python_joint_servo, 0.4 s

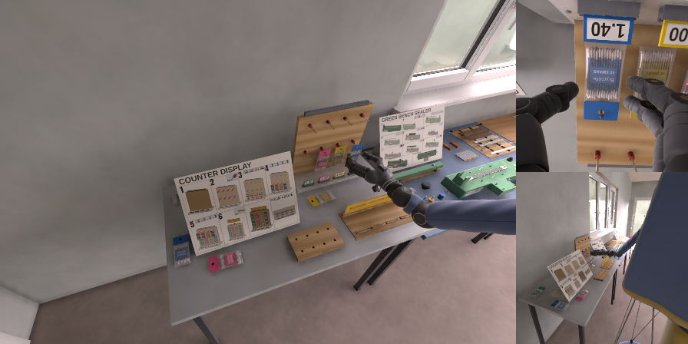R joints 66 65 -119 88 48 -7 -8, 894 -528 898, 97 25 -7, -25 97 0, 63, tips 0 -44 177, 15 42 178, -15 42 178. Torso joints 776. Base. Camera 137 -16 1595, 71 -5 -70, -8 -100 -1
arm.servo_j([1.158, 1.142, -2.076, 1.538, 0.836, -0.128, -0.137])
arm.gripper.move(0.063)
arm.move_thumb(0.000, -0.044, 0.177)
arm.move_index(0.015, 0.042, 0.178)
arm.move_middle(-0.015, 0.042, 0.178)
torso.move(0.776)
base.move(0.000, 0.000, 0.000)

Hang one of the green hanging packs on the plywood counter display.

arm.servo_j([1.158, 1.156, -2.075, 1.554, 0.837, -0.126, -0.144])
arm.gripper.move(0.050)
arm.move_thumb(0.000, -0.034, 0.176)
arm.move_index(0.015, 0.033, 0.178)
arm.move_middle(-0.015, 0.033, 0.178)
